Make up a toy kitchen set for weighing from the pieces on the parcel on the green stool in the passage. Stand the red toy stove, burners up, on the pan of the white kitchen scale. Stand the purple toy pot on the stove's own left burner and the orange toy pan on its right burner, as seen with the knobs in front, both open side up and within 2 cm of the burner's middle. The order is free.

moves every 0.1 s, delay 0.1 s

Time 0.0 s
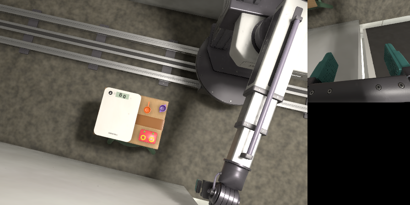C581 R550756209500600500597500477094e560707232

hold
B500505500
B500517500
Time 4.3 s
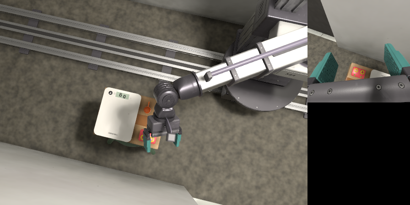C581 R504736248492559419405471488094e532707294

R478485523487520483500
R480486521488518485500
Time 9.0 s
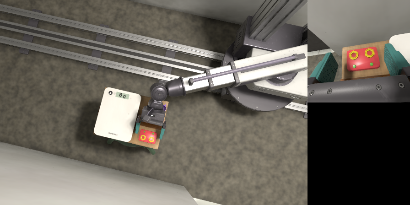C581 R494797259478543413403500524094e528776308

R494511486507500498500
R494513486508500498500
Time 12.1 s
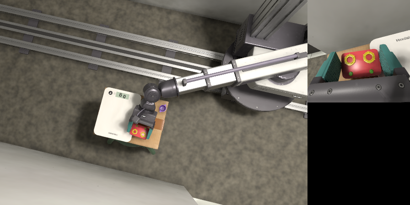C581 R480795262468549419407500536077e521772306

R454500526500516500500
R455502525502516500500
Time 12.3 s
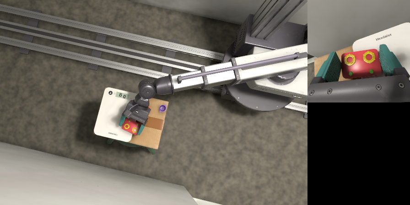C581 R474795266462548421410501544077e517772309

R460505522504514499500
R468508517505512497500
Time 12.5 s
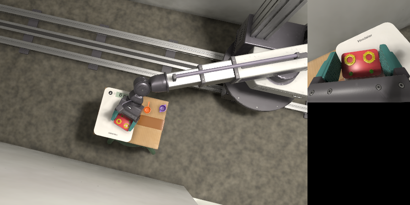C581 R463796272452549427417500555077e512772311

R481509510505507497500
R492507505504503497514
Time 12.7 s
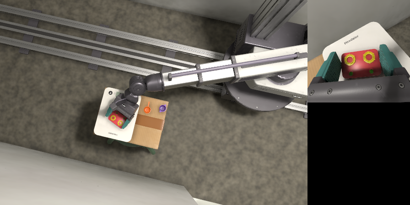C581 R457797275448553433421500561077e507772312

R499504501503501498500
R500502500
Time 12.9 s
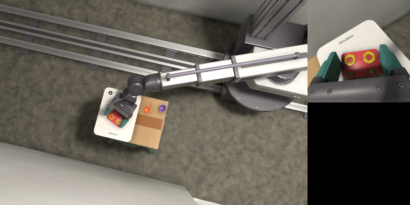C581 R456799276449555434421500562077e506772312

hold
hold
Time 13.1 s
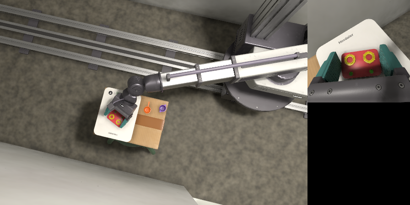C581 R456799276448556435422500562080e506772311

hold
hold
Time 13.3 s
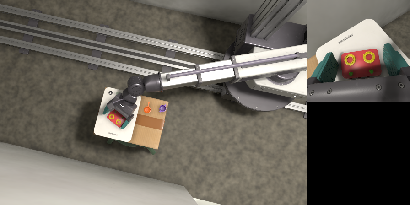C581 R456799276448556435422500562091e506772311

hold
R500494500497500502500
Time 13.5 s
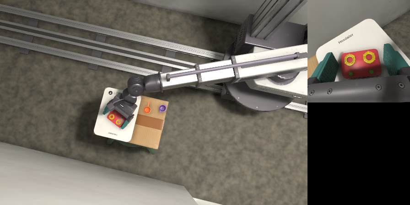C581 R456799276448556435422500562091e506772311

R502488501494500505500
R511483504491500507500
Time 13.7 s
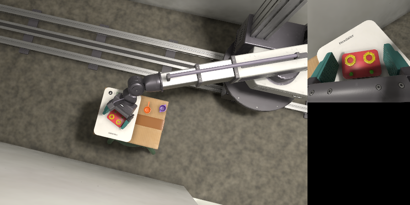C581 R456798276447553434422500562091e506772312

R521482507491500507460
R535487510493500505460
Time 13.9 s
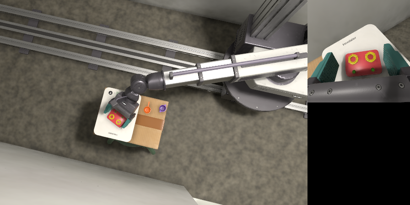C581 R459794277445546431422500562091e509772313

R546493512497500503460
R551498513
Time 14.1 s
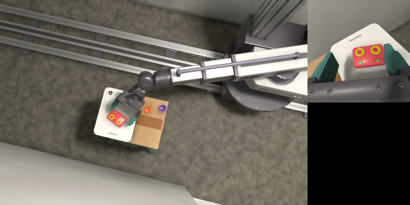C581 R466792279443542429422500562091e516772316

R552500513500500500460
R551500513500500499467
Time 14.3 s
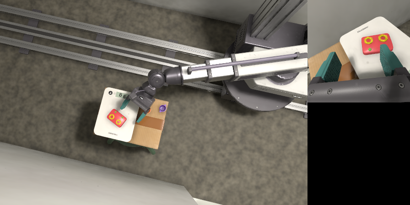C581 R477792281443541429422499562075e527772318

R552500513
R551500513
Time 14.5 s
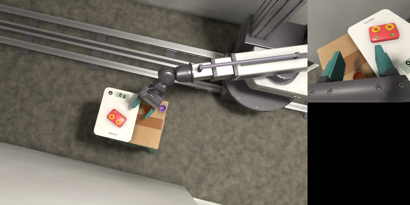C581 R487792284443541429422500563057e537772321

R551501513
R544507511504499497500
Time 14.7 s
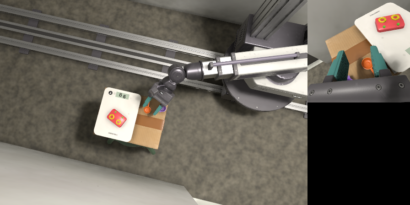C581 R497792286443541429422500563046e547772323

R534512508507499495500
R519514504508500494500
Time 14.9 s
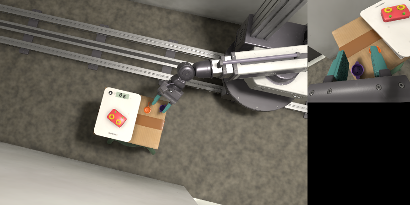C581 R506793288444544430422500562046e557772325

R507513501507500494500
hold
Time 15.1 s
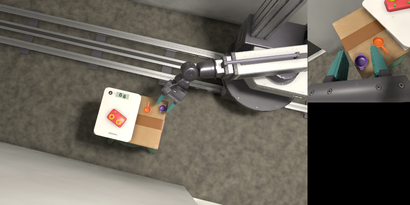C581 R509796289446550432422500562046e560772325

R499504500
hold
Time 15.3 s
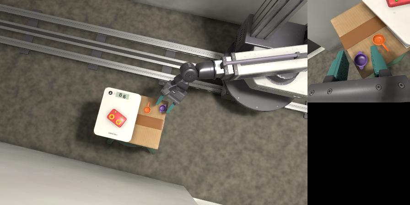C581 R509797289447553434422500562046e560771324

hold
R497507495503500498500
R494512491506500495500
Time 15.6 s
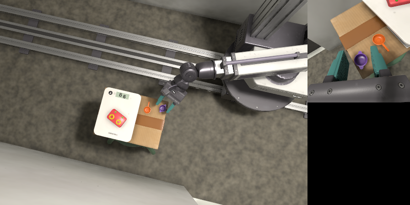C581 R509797289447553434422500562046e559771324

R494513492508500494500
R497511496507500495500
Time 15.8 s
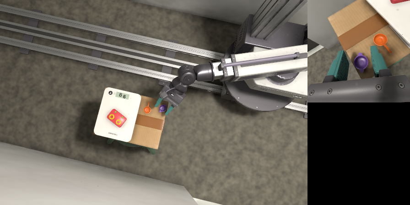C581 R507800287449558436422500562046e558772322

R499508499505500496500
R499507500504500497500
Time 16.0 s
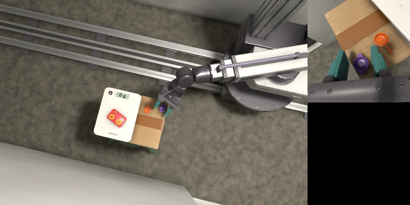C581 R507802286451562439422500562046e556771320

hold
hold
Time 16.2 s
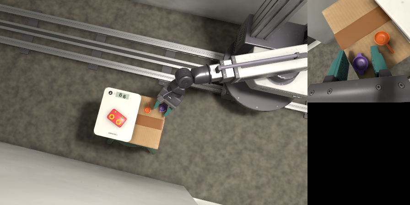C581 R507803286452565440422500562046e555772319

hold
R500500500500500500479
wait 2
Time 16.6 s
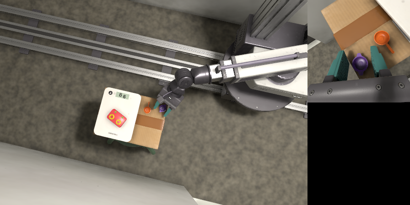C581 R507803286453565441422500562046e555772319

hold
hold
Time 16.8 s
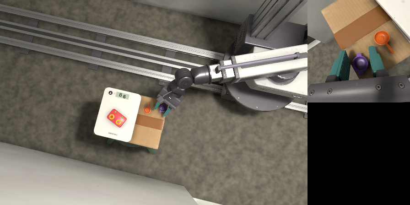C581 R507803286453565441422500562036e554772319

hold
hold
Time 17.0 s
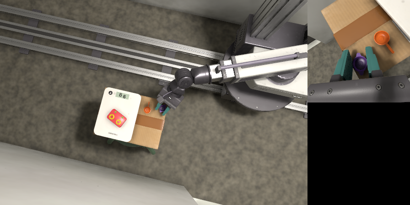C581 R507803286453565441422500562029e555772319

hold
R500498500
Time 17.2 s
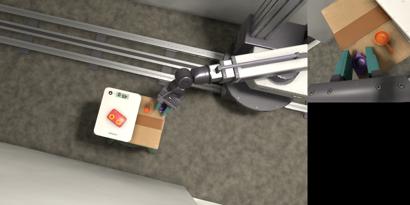C581 R507803286453565441422500562029e555772319

R500491500e500491500
R500483500e500483500
